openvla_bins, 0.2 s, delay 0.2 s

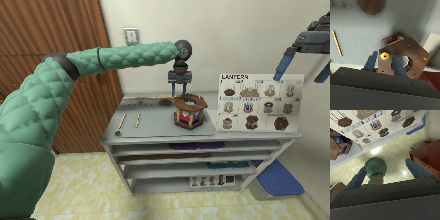R 431 -104 355, 0 81 58, 99 9 -14, 110. L 73 -86 602, 0 81 59, 99 6 -9, 42. Base. Camera 446, 0 -81 -59

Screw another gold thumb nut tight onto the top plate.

128 128 128 128 128 128 255 106 120 140 128 71 85 98 128 128 128
